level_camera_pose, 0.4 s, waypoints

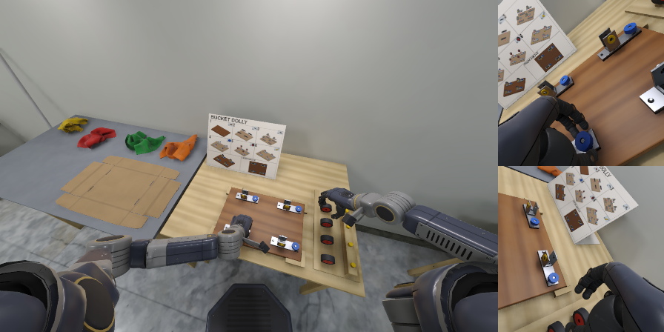R 307 595 297, 0 100 1, -42 0 91, 42, tips 15 18 124, 24 75 125, 6 75 125, -10 40 66, -21 39 60. L -14 713 251, 1 100 0, -26 0 -97, 29, tips 20 -26 124, 24 -72 126, 3 -67 125, -10 -42 57, -22 -42 51. Base. Head 0 49. Camera 757, 0 75 66, 100 0 0
R577649324500600501458500591042t500500500i500500500m500500500r500500500l500500500 L497678313501600500474500403029t500500500i500500500m500500500r500500500l500500500 B500500500 E500500

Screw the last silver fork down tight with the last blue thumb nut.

R577649324500600500458500591042t499500500i501500500l501500499 L497678313500600500518500402039t496506500i500498500m503493500r500501506l501501506 E499500
